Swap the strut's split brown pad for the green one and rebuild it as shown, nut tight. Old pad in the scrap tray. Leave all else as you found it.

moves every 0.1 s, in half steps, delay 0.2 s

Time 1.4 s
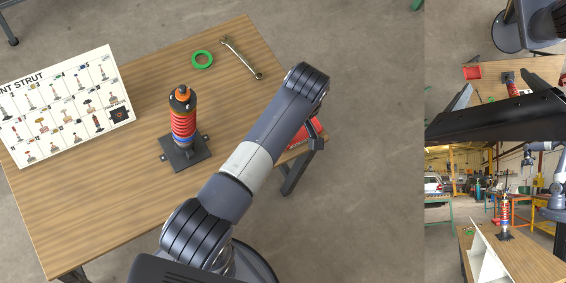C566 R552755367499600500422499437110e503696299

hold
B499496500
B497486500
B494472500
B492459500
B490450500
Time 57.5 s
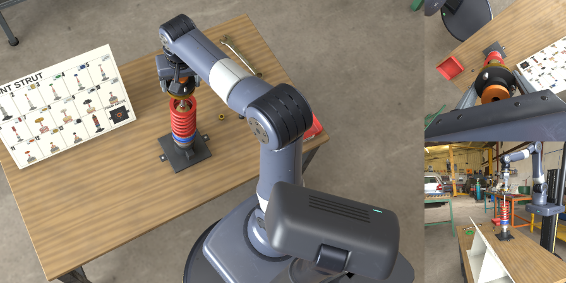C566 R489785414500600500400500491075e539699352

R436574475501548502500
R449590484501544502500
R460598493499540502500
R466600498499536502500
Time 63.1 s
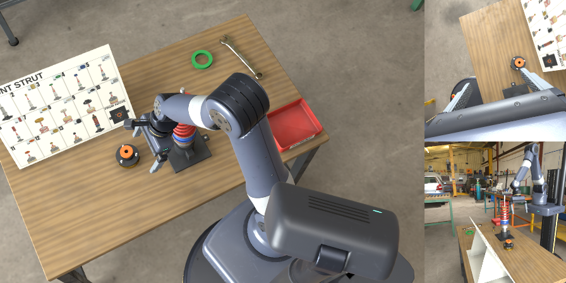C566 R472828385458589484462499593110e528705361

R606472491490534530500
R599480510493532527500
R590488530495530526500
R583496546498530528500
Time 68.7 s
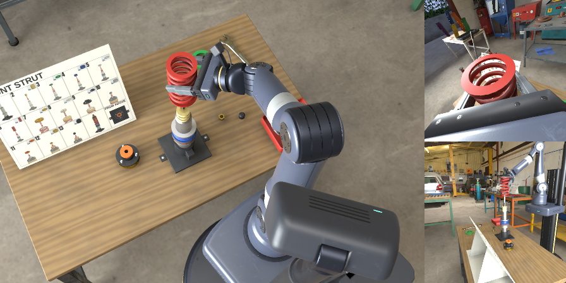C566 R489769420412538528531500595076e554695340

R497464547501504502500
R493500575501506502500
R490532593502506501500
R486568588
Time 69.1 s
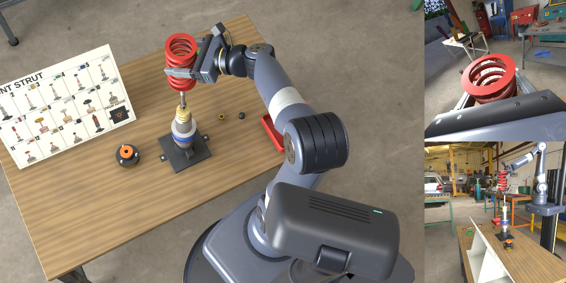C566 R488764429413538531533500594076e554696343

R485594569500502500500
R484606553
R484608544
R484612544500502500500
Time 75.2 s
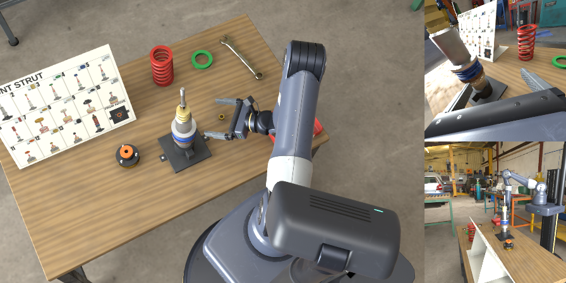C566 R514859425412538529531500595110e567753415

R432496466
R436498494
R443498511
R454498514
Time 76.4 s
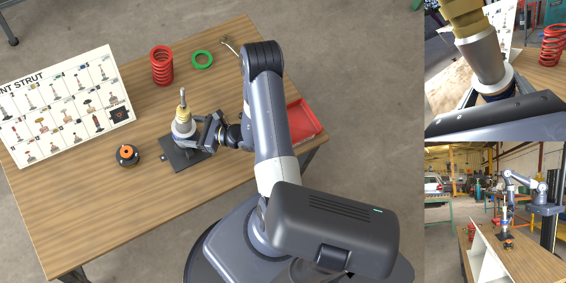C566 R493858419412537529531500595074e543753415

R501498498500500500495
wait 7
R502498499
hold
hold
R500484500
R500466500
R502438499
R502412499
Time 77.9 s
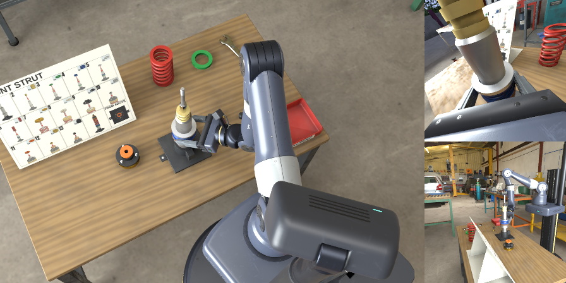C566 R493856419412538529531500595074e543749413

R502392499
R500386500
R500384500
R500384500
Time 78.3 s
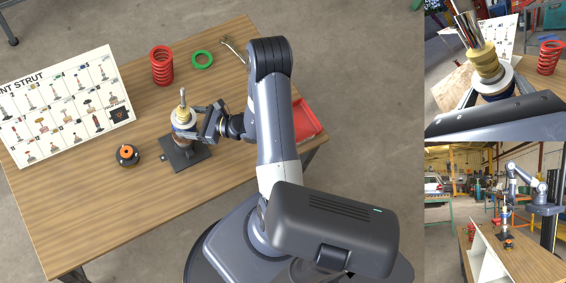C566 R493836419412538529531500595074e545727399

R502380499
R501382498
R500384500
R500384500
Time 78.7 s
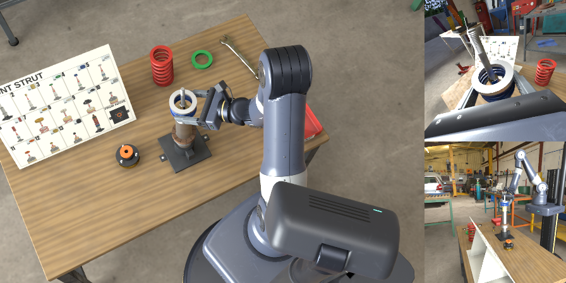C566 R493811419412538529531500595074e549706375

R500404500
R498424499
R483448486
R465470467
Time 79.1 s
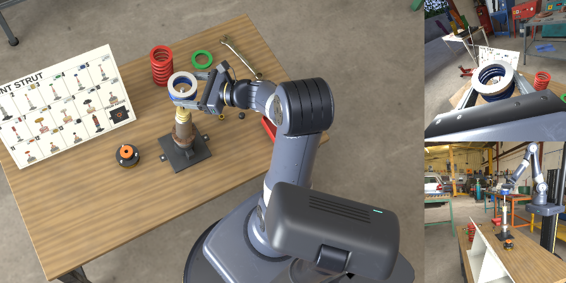C566 R493789418412538528531500595074e553698352

R444496444501498502500
R426518428501494502500
R421544423500488500500
R430566431500482500500
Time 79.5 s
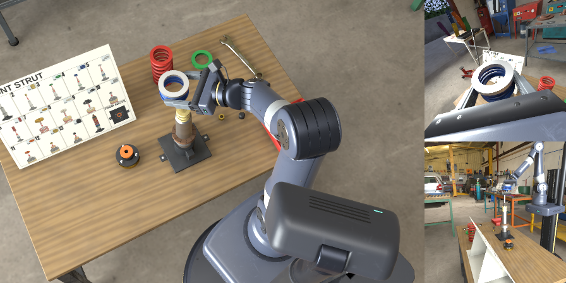C566 R483785410411537528530500595074e551696345

R436582440500480500500
R439592443500480500500
R445598448500480500500
R448600453501480502500
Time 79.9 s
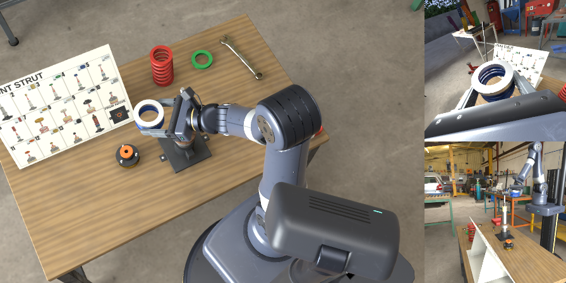C566 R466802394409538515516500599074e537702360

R449604455501478502500
R451602456500480500500
R453602455500480500500
R454600457500480500500
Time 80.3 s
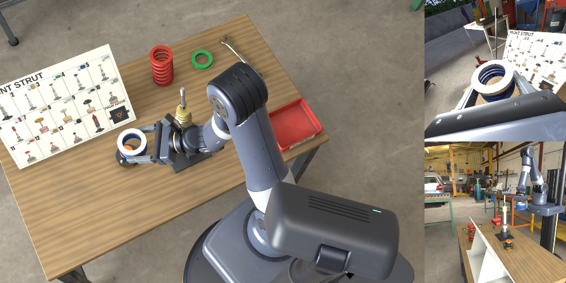C566 R456822385407537503503500600074e515719377

R453602460500482500500
R452602458500484500500
R451598456501484502500
R449598455501484502500
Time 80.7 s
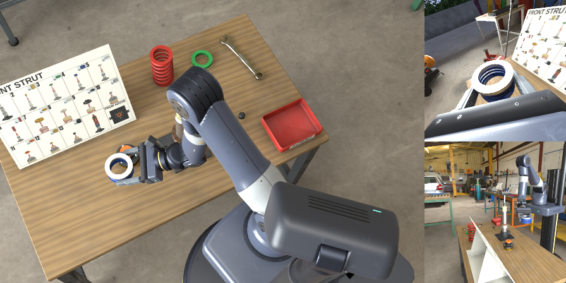C566 R445844376408538490489500599074e497740383

R446594453500486500500
R444590452500488500500
R442592451500490500500
R447590455500494500500
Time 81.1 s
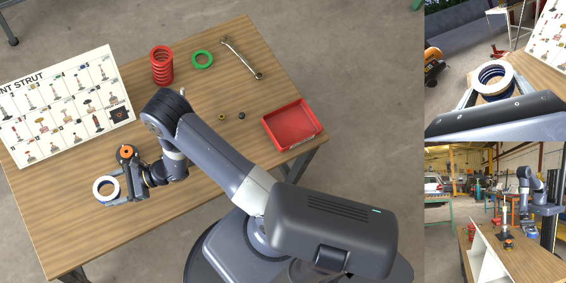C566 R431867364410537478477500597074e482761379

R466582470
R483574484
R496554495
R502536499
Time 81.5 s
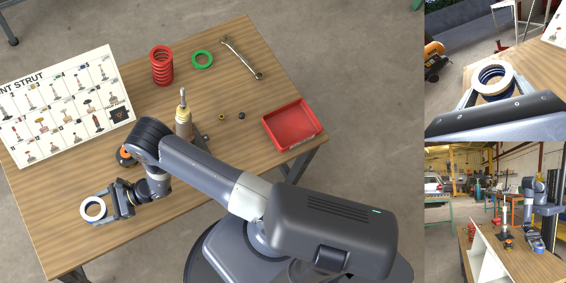C566 R423884358411538476474500597074e475780372

R502522501
R502512501
hold
hold
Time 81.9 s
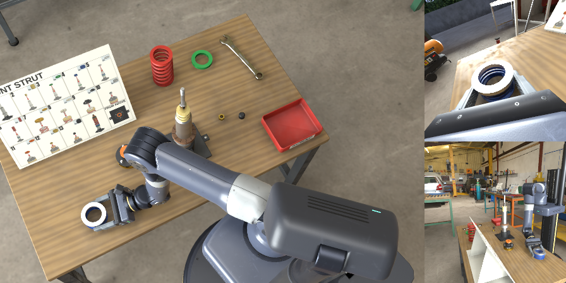C566 R422892357410538476474500597074e474786372

R502498499
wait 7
R502498499500500500518
hold
hold
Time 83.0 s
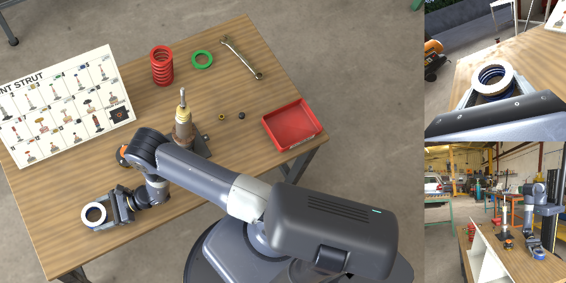C566 R422892357410537476474500597078e474786372

hold
hold
hold
R520494504
R538488510500500500518
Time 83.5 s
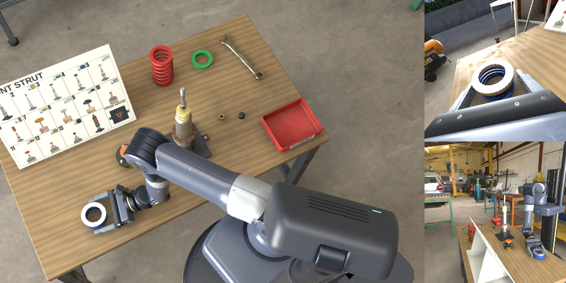C566 R422892357410537476474500597092e474786372

R550480514
R560470518
R574454526500502500500
R584440529499504498500
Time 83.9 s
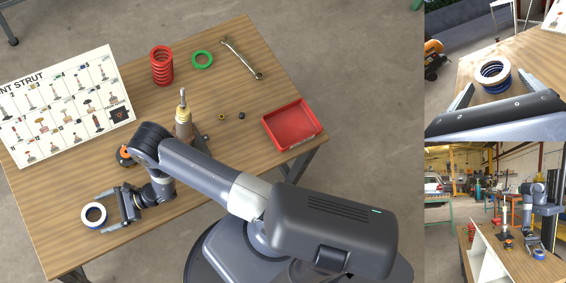C566 R430889360410538476474500597109e478782379

R593434533501506498500
R597434532502506499500
R597438532500508500500
R598440536500510500500
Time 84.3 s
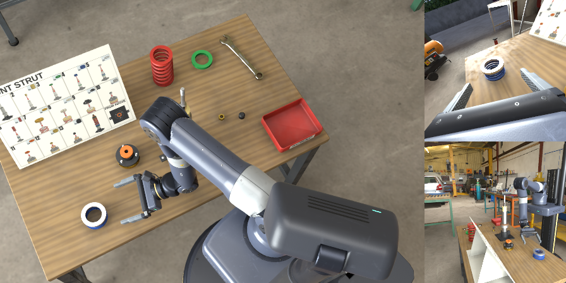C566 R449877366410539480478500598110e490770392

R601444537500510500500
R603448536498512501500
R606452541498514501500
R607458545500516500500
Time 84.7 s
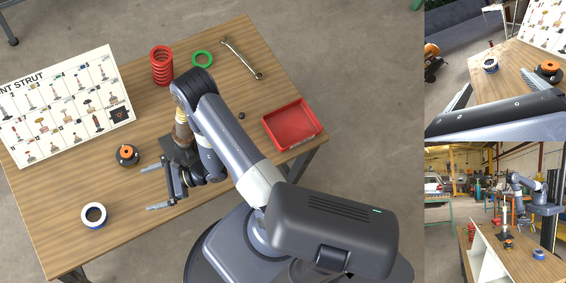C566 R470864374409539487485500599110e513760407

R605466552500520500500
R604474561501524502500
R593490575501528502500
R577504592501534502500
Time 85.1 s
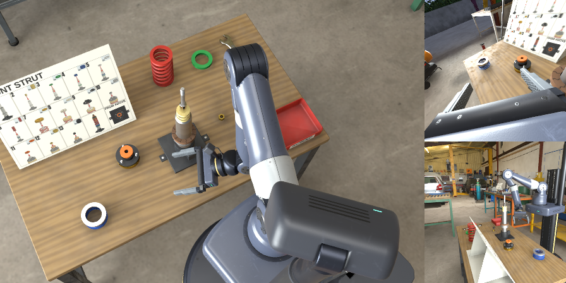C566 R496855386408539502502500600110e547754416

R545520608501534502500
R510528610501530502500
R479524590500522500500
R461516559500514500500
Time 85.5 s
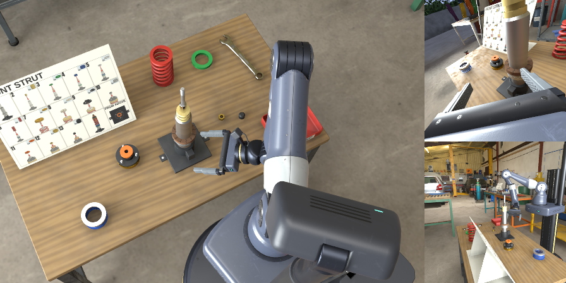C566 R506857405410537521523500597110e560755417

R450506536
R444502523
R454500514
R471498509500500500460
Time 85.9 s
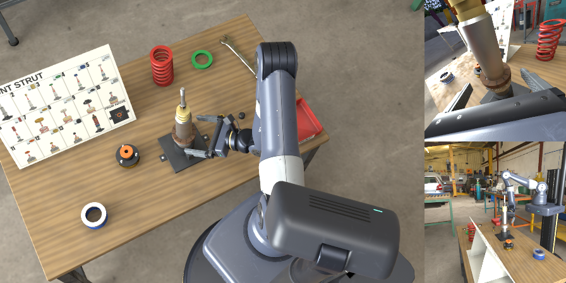C566 R496860418412537529531500595110e546756417

R487498504
hold
hold
hold
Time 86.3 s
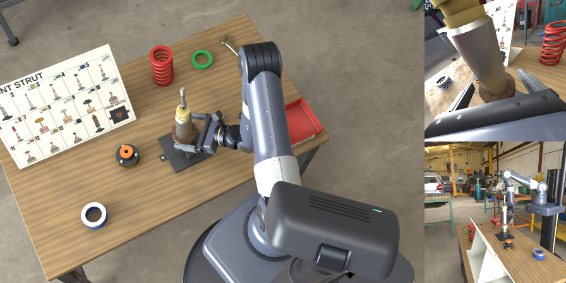C566 R492860419412537529531500595090e542755416

hold
hold
hold
R501486498
R501468498
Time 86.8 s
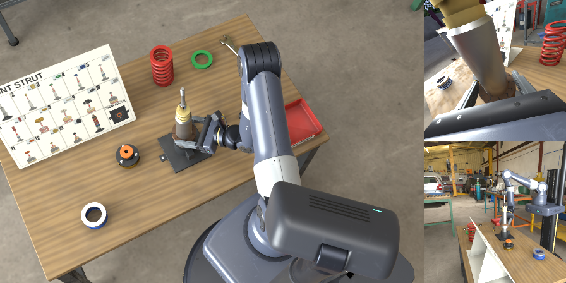C566 R492860419412537529531500595075e542755416

R502438499
R500410500
R500390500
R499384498
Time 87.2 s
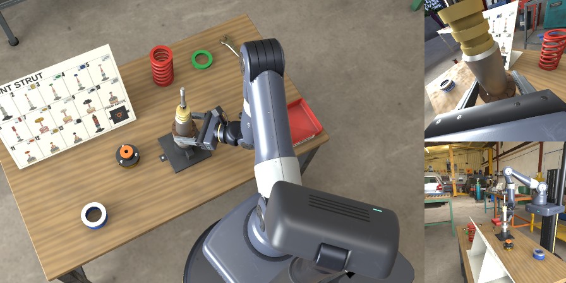C566 R492848419412537529531500595075e543742410

R502380499
R502382499500500500500
R500384500
R500380500
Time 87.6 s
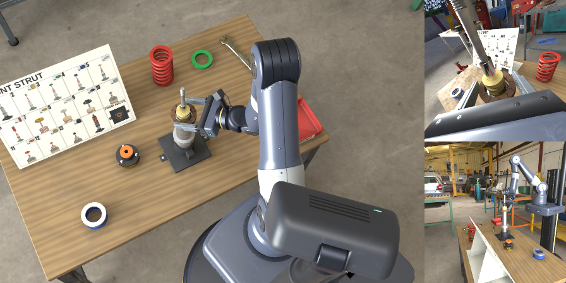C566 R492823419412537529531500595075e546717390

R500380500
R500384500
R500396500
R504412501500502500500
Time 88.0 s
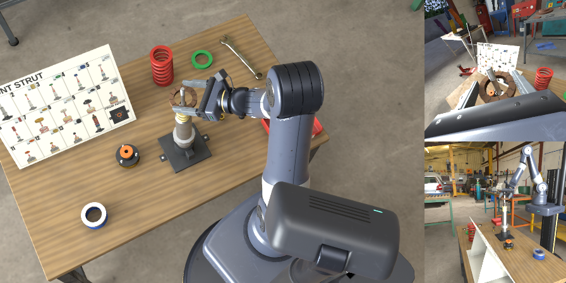C566 R492797419412537529531500595075e551701363

R521438506500510500500
R544460514500520500500
R576494525499534498500
R601524531499546496500
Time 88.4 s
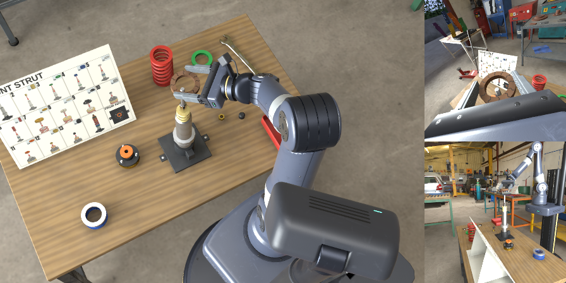C566 R497783420414538535538500592075e554696346

R602556528496544493500
R595580524493536492500
R588594522491530490500
R585600519490528488500
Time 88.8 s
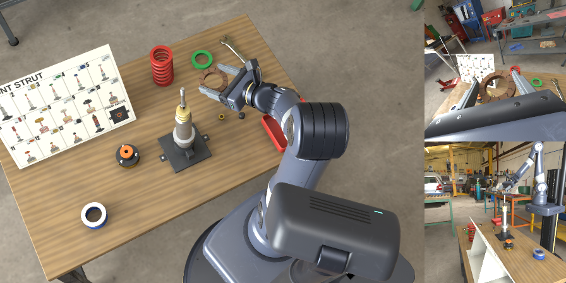C566 R517793426430542558564500577075e557697349

R582602515490524488500
R579600514491520490500
R584602515489520491500
R584598515489520493500
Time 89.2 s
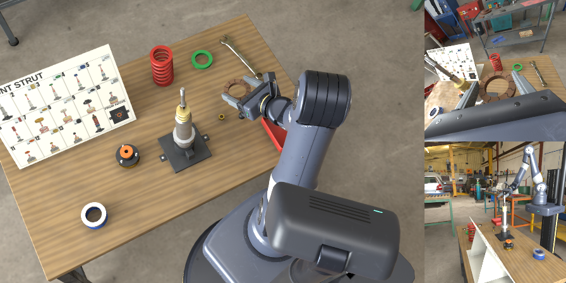C566 R535815430445551566577500564075e564704369

R584596515489520493500
R584594515489520493500
R586592514489518493500
R588588514489518493500
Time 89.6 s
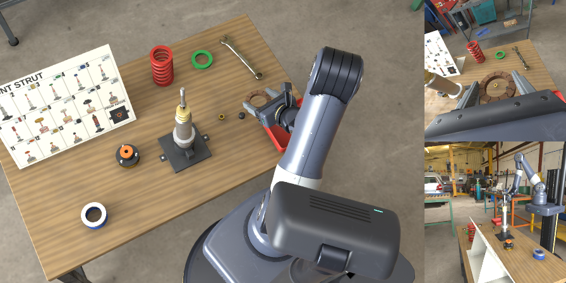C566 R556838434459560569586501551075e576717387

R590586515489518493500
R590586515488520493500
R588582516488518495500
R584574515490516495500
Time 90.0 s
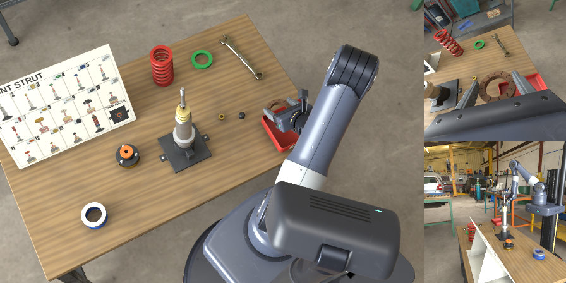C566 R573855438470566569591500540075e590732396

R565560510493514496500
R539538505
R515516502499504498500
R504504501
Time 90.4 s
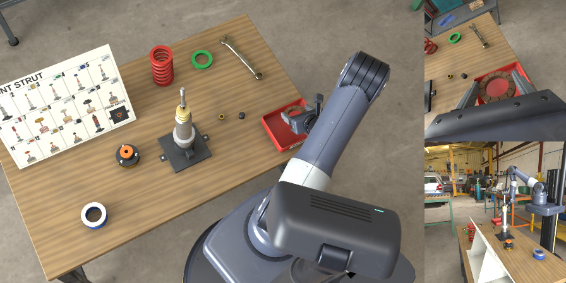C566 R587869440477570567595500532075e599743399

hold
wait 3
R498498499
hold
hold
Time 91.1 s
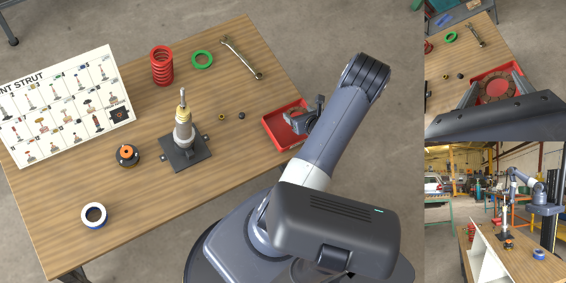C566 R588869440478570567595500531075e599743399

hold
R498514501
R498532501
R499556498
R499570498
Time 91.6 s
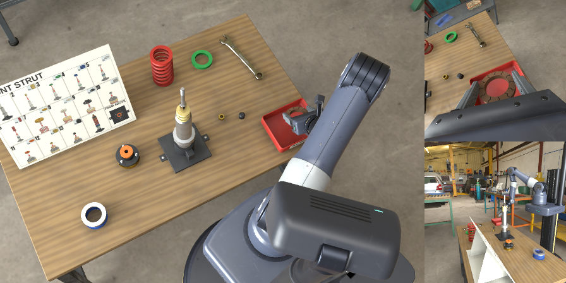C566 R587872441478570568595500531075e600747401

R499562498
R499544498
R499528498
R500518500
